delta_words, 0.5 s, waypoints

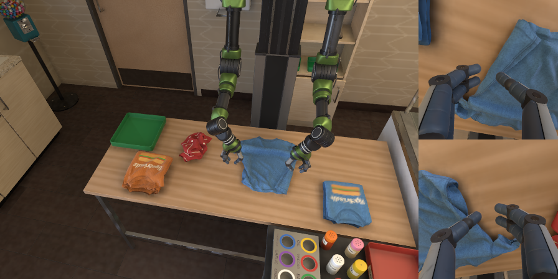R 50 1104 880, 0 100 1, -93 0 36, 21, tips 0 -20 146, 12 19 147, -12 19 147. L 357 1104 817, 1 100 0, -100 1 3, 24, tips 0 21 145, 12 -20 146, -12 -20 147. Base. Camera 1190, -4 73 68, 100 6 0

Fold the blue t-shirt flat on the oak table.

R right 22 near 71 cw 1 close 1t500500500i500500500m500500500 L left 67 up 1 near 71 cw 1 close 3t500498500i500501500m500502500 B500500500
